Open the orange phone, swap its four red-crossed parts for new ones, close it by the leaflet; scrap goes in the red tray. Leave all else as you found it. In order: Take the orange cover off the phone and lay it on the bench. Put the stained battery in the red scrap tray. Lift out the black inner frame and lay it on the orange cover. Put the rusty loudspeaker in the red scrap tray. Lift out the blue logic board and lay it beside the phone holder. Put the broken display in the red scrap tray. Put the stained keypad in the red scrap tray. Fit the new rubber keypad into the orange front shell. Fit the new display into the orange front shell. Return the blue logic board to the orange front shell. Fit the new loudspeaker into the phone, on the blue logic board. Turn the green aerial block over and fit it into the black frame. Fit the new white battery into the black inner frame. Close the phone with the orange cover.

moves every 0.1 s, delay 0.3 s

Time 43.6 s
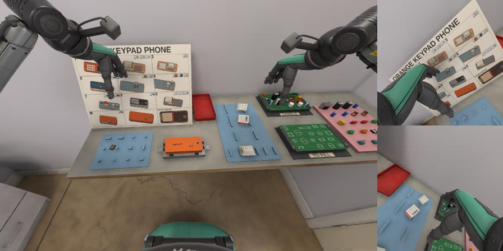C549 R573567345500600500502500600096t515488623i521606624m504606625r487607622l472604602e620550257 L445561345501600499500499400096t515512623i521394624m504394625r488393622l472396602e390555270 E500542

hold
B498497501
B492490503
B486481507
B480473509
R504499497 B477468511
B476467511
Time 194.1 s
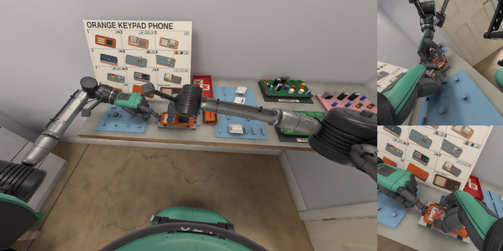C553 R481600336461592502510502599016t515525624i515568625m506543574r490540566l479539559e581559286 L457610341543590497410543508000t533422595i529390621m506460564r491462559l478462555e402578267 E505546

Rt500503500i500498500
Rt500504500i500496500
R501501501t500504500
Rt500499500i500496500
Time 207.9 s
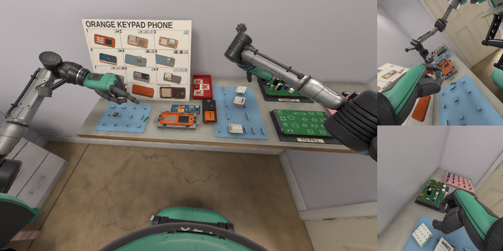C553 R574586372522591535597484481021t515522624i515571625m507544575r490541566l479539559e583549288 L441590341541591497409541508000t533422595i529390622m506460564r491462559l478462555e394570268 E505546

R518498499499515498500e486489507
R514498499500512498500e489488506
R511498499500508498500e492492504
R506499499500504499500
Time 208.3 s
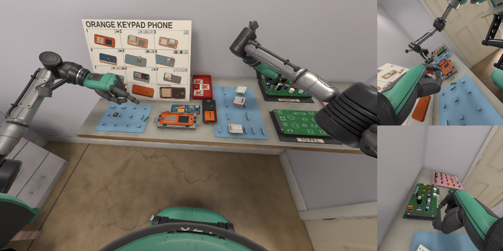C553 R584585371532591528589482458021t515522624i515571625m507544575r490541566l479539559e578547291 L441590341541591497409541508000t533422595i529390622m506460564r491462559l478462555e394570268 E505546

hold
hold
hold
B502507500
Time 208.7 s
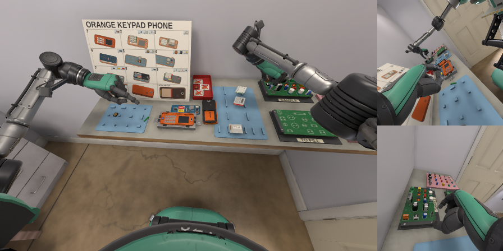C553 R587585371536590525585480451021t515522624i515571625m507544575r490541566l479539559e575545292 L441590342541591497409541508000t533422595i529390622m506460564r491462559l478462555e394570268 E505546

B506520500
B510534500
B513544500
B514548500
B512543500
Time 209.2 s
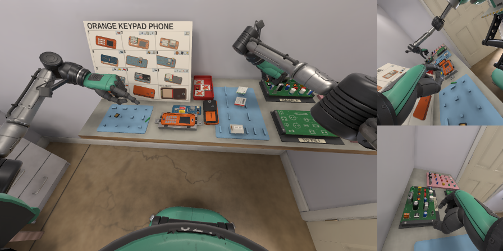C553 R587585371535590526585481451021t515522624i515571625m507544575r490541566l479539559e574545292 L440590342540592497409540508000t533422595i529390622m506460564r491462559l478462555e393570268 E505546

B509532500
B505517500
hold
hold
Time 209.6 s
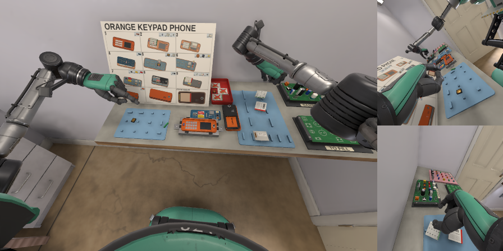C554 R587585371536590525585480451021t515522624i515571625m507544575r490541566l479539559e576545291 L441591341541591497409541507000t533422595i529390622m506460564r491462559l478462555e395570267 E505546

hold
hold
hold
hold
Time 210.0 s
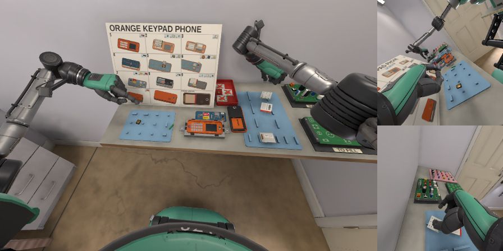C553 R587585371536590525585480451021t515522624i515571625m507544575r490541566l479539559e575545292 L440590342540591497409541508000t533422595i529390622m506460564r491462559l478462555e394570268 E505546

hold
R502508499
R501516500
R501522500
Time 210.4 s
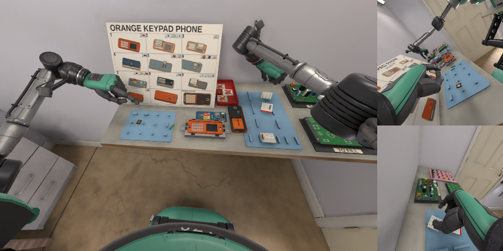C553 R587585371536590525585480451021t515522624i515571625m507544575r490541566l479539559e576545292 L441590342541591497409541508000t533422595i529390622m506460564r491462559l478462555e395570268 E505546

R501522500
R502519500
R502512500
R501506499
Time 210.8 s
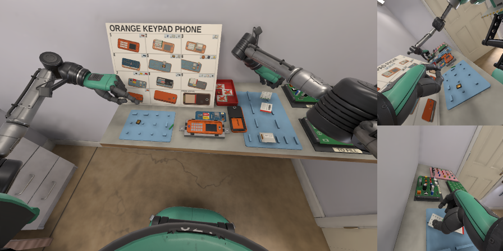C553 R588592371536590525585480451021t515522624i515571625m507544575r490541566l479539559e574548291 L441590342541591497409541508000t533422595i529390622m506460564r491462559l478462555e395570268 E505546

R500503499
hold
hold
hold
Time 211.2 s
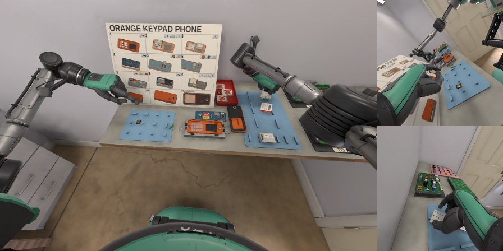C553 R588597371536590525585480451021t515522624i515571625m507544575r490541566l479539559e573550291 L441590342541591497409541508000t533422595i529390622m506460564r491462559l478462555e394570268 E505546

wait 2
R499503496505500496500
R497507493509500492500
R498508493508500492500
R499507495506500495500
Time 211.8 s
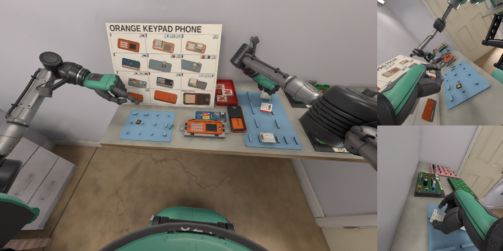C553 R588598371538588528584480450021t515522624i515571625m507544575r490541566l479539559e575551290 L441590342541591497409541508000t533422595i529390622m506460564r491462559l478462555e395570268 E505546

R500506498503501497500
R501505499
R501503500500500500500
hold
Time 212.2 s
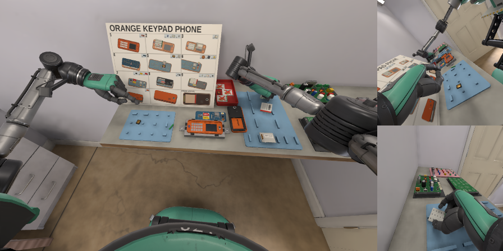C553 R587601369545582535582477448021t515522624i515571625m507544575r490541566l479539559e577555289 L441590342541591497409541508000t533422595i529390622m506460564r491462559l478462555e394570268 E505546

R500499500
hold
hold
hold
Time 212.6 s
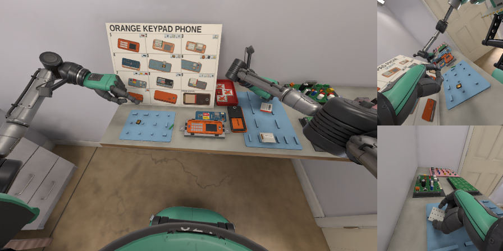C553 R588602369545582536582477448021t515522624i515571625m507544575r490541566l479539559e577555289 L441590342541591497409541508000t533422595i529390622m506460564r491462559l478462555e394570268 E505546

R499500500
hold
hold
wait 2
R500501500
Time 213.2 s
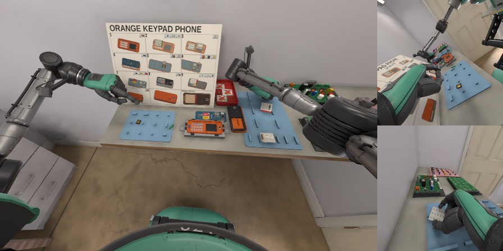C553 R587602369545582536582477448021t515522624i515571625m507544575r490541566l479539559e576555289 L441590342541591497409541508000t533422595i529390622m506460564r491462559l478462555e394570268 E505546

R501501500
R501501500
R501501500
R500502500
Rt501506500i500495500
R501501499t500501500i500490500
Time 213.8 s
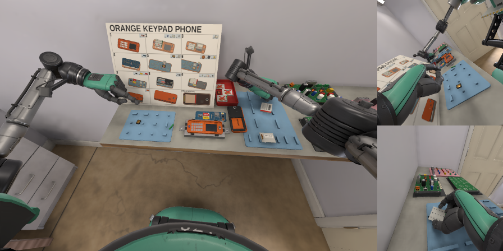C553 R588602369545582536582477448021t515522624i515571625m507544575r490541566l479539559e576555289 L441590342541591497409541508000t533422595i529390622m506460564r491462559l478462555e394570268 E505546

R501502499t500504499i500497499m500500499
Rt500504499m500500497r500500498l500501498
R501502500r500500497
R501501500i500498500m500500497l501500497
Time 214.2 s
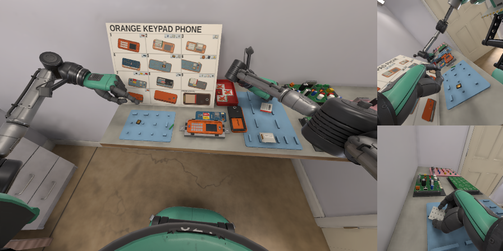C553 R588603369545582536582477448018t516523624i515568625m507544574r490541566l479539559e576555289 L441590342541591497409541508000t533422595i529390622m506460564r491462559l478462555e395570268 E505546

Rt499505499i500497500m500500497r500500497l501501498
Rt499505499i500495499m500500497r500500497l501501498
Rt499506499m500500497l500500498
Rm500500497r500501497l500500498
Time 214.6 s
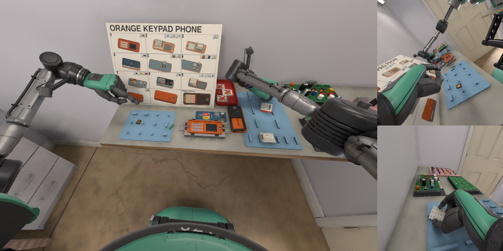C553 R588603369545582536582477448017t516524624i515569625m507544571r490541563l479540556e576555289 L441590342541591497409541508000t533422595i529390622m506460564r491462559l478462555e395570268 E505546

R501502499m500500497
hold
hold
hold
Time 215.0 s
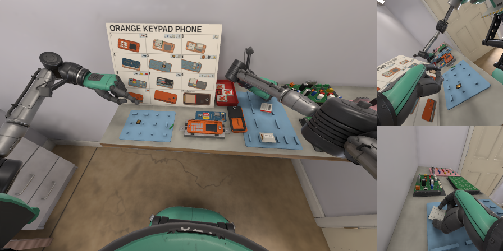C553 R588603369545582536582477448017t516525624i515569625m507544567r490541559l479540554e576555289 L441590342541591497409541508000t533422595i529390622m506460564r491462559l478462555e395570268 E505546

Rt500505500i501496500
Rt499504500i500497500
Rm500500501r500500501
R502501500t499503499i500498499m500500502l500500501
R502499500r500500502
R501497499m500500502l500500501
R499491498500499500500i500499500l500500501
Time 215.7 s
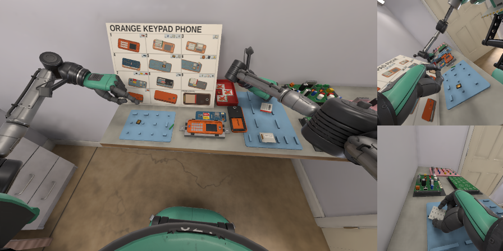C553 R588602369545582536582477448017t516525625i515569625m507544567r490541559l479540554e576555289 L441590342541591497409541508000t533422595i529390622m506460564r491462559l478462555e395570268 E505546

R496487498500496500500t500501500
R492485495500493501500m500500501r500500501
R488486492500490501500i500501501m499500506r500499505l501499505
R491491494500492501500t500503501i500498501
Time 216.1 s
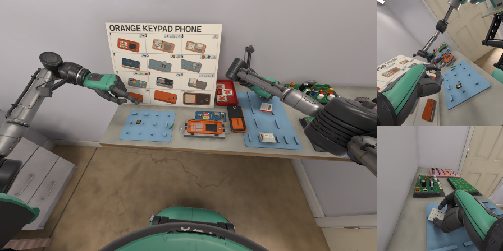C553 R587599369544582537584477450014t515527624i515568625m507544568r490541561l478540555e579555288 L441590342541591497409541508000t533422595i529390622m506460564r491462559l478462555e394570268 E505546

Ri500497500
Rt500504500i500495500l500500501
R500500500t500503500i500495500
Ri500495500
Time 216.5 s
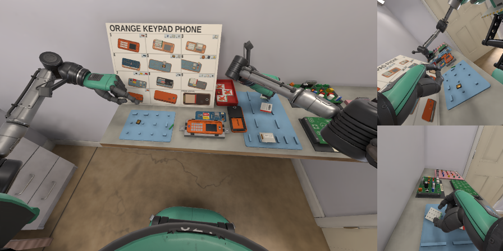C553 R583595367539582541589478459011t515529625i516567626m506544574r490540566l479539560e585554286 L441590342541591497409541508000t533422595i529390622m506460564r491462559l478462555e394570268 E505546

Rt500503499i500497499m500500499l500500499
R503501501500502503500t500502499i500500499
R508503504500505508500t500496500i500505500m501500500
R511505506500507511500t500489501i499509501m500500501
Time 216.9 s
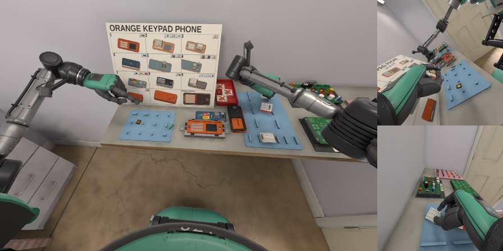C553 R583595367539582541589478459006t515532624i516562625m506544574r490540566l479539560e585554286 L441590342541591497409541508000t533422595i529390622m506460564r491462559l478462555e394570268 E505546

R511504506500507511500t500488501i499510501l500500501
R508503504500505508500t500492500
R504501502500502504500i500503500
hold
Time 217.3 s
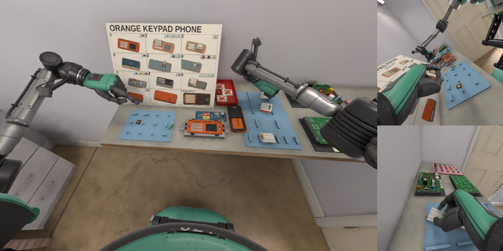C553 R588598369530588537586492450019t515523625i515571626m506544574r490540566l479539560e584554286 L441590342541591497409541508000t533422595i529390622m506460564r491462559l478462555e394570268 E505546

hold
hold
hold
hold
hold
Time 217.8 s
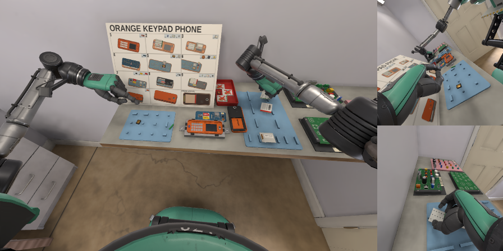C553 R588598369529588537586493449022t515521624i515572626m506544574r490540566l479539560e584554286 L441590342541591497409541508000t533422595i529390622m506460564r491462559l478462555e394570268 E505546

hold
hold
R501500499
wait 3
R501503499500501501500
R502507499
R502508499
R501506499
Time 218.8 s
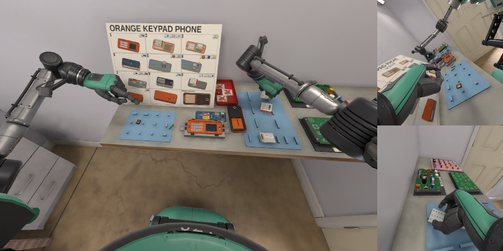C553 R588598369528589537586494449022t515521624i515572626m506544574r490540566l479539560e584554286 L441590342541591497409541508000t533422595i529390622m506460564r491462559l478462555e394570268 E505546

hold
hold
hold
R500500500
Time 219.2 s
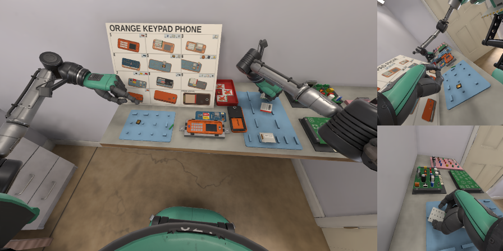C553 R589601369528589537586494449022t515521624i515572626m506544574r490540566l479539560e584555286 L441590342541591497409541508000t533422595i529390622m506460564r491462559l478462555e394570268 E505546

R500501500
hold
R500501500
R500502500
hold
R500501500t500506500i500494500
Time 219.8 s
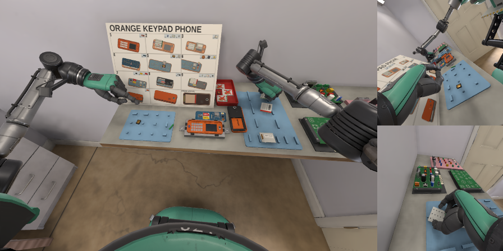C553 R589601369528589537586494449022t515521624i515572626m506544574r490540566l479539560e584555286 L441590342541591497409541508000t533422595i529390622m506460564r491462559l478462555e394570268 E505546

Rt500511500i500489500
Rt500505499i500495499m500500499l500500499
Rt501507499i501493498m500500497r500500497l501500497
Rt501507498
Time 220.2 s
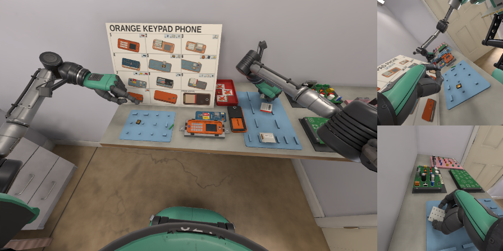C553 R589602369528589537586494449017t515524625i515569626m506544574r490540566l479539560e583555286 L441590342541591497409541508000t533422595i529390622m506460564r491462559l478462555e394570268 E505546

R500501499t501511498i500491498m500500497l501500497
Rm500500497r500500497l500500498
R501501500
R501502500m500500497r499500497l500500498
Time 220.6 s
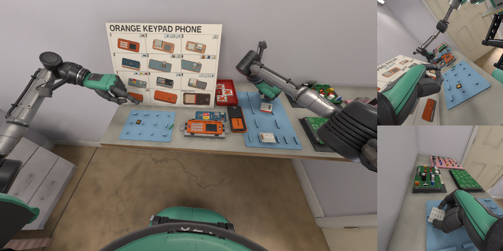C553 R589602369528589537586494449017t515524625i516568625m506544572r491540563l479539557e583556286 L441590342541591497409541508000t533422595i529390622m506460564r491462559l478462555e394570268 E505546

hold
Ri501492499m500500497r500501498l500501498
hold
hold
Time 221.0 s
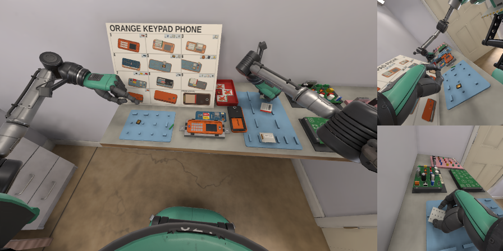C553 R589603369528589537586494449017t515524625i515568625m506544568r490540560l479539555e583556286 L441590342541591497409541508000t533422595i529390622m506460564r491462559l478462555e395570268 E505546

Rm500500499r499501499l500501499
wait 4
R500502500
hold
hold
hold
Rt500509498i501493498
Rt500508499m500500501r500500501l501499501
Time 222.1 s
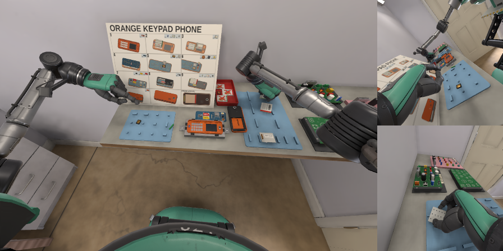C553 R589603369528589537586494449017t515524625i515568626m506544565r490542558l478541553e583556286 L441590342541591497409541508000t533422595i529390622m506460564r491462559l478462555e395570268 E505546

Ri501494499m500500502r500500502
R501501500t500507499l501499502
R501500500m500500502r500500502
R501499500m500500502
R500498500i500495499l500500501
R500496500
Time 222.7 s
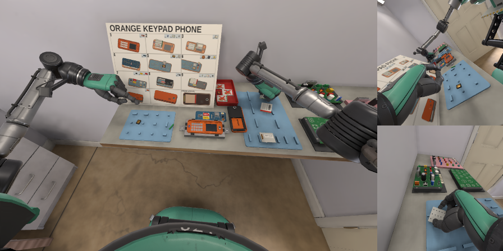C553 R589603369528589537586494449017t515525625i515568626m506544567r490541560l479540554e584556286 L441590342541591497409541508000t533422595i529390622m506460564r491462559l478462555e395570268 E505546

R500495500t501506499i500494499m500500501r500500501
hold
Ri501494499
Rm500500501
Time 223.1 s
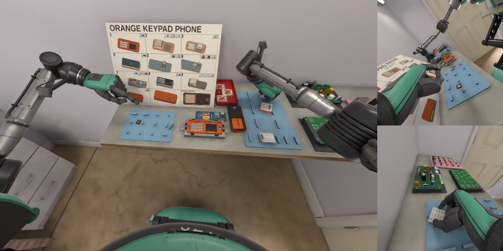C553 R589602369528589537586494449017t514525625i515569626m506544569r490541561l478540555e584555286 L441590342541591497409541508000t533422595i529390622m506460564r491462559l478462555e394570268 E505546

hold
R500498499500499500500l501500501
R499493497500496500500
R499488493500492500500
